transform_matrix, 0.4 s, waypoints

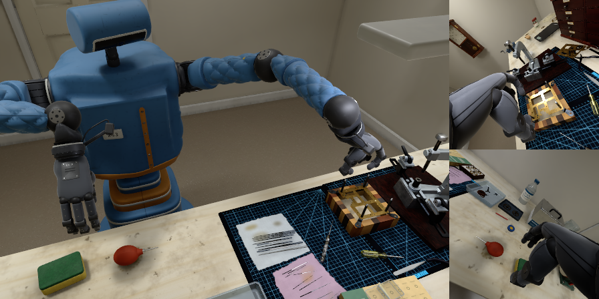R 564 -110 157, 0 0 -100, 100 -5 0, 68, tips 17 4 123, 27 89 125, 6 89 124, -16 89 121. L 659 548 177, 0 0 -100, 12 -99 -1, 28, tips 17 -16 108, 27 -77 109, 6 -44 75, -13 -40 66. Camera 1101 13 701, -74 27 -61, 34 94 1
right matrix: 0.050 0.999 -0.004 0.564 0.999 -0.050 -0.004 -0.110 -0.004 -0.004 -1.000 0.157; gripper: 0.068; thumb: 0.017 0.004 0.123; index: 0.027 0.089 0.125; middle: 0.006 0.089 0.124; ring: -0.016 0.089 0.121
left matrix: 0.993 0.121 -0.001 0.659 0.122 -0.993 0.005 0.548 0.000 -0.005 -1.000 0.177; gripper: 0.028; thumb: 0.017 -0.016 0.108; index: 0.027 -0.077 0.109; middle: 0.006 -0.044 0.075; ring: -0.013 -0.040 0.066

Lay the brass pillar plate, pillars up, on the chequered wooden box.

done
